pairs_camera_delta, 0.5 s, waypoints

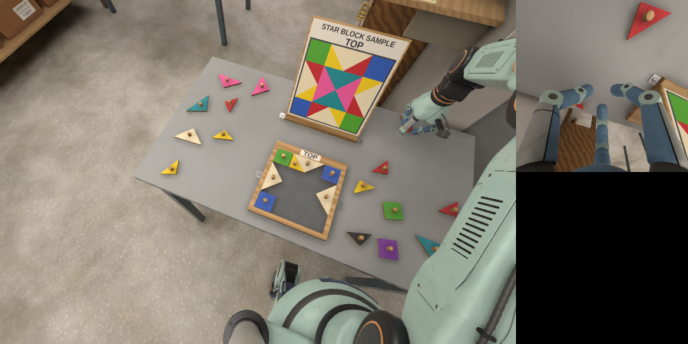R 484 -141 744, 2 36 93, -89 -42 18, 31, tips 0 -23 146, 20 12 146, -20 12 147. Base. Head 21 67. Camera 714, 0 -39 -92

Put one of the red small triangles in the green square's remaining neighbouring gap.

position x=+67 y=-61 z=+43 rotation rx=+1.0 ry=+2.5 rz=+4.3 thumb thumb_x=+0 thumb_y=+0 thumb_z=+0 index index_x=+0 index_y=+0 index_z=+0 middle middle_x=+0 middle_y=+0 middle_z=+0
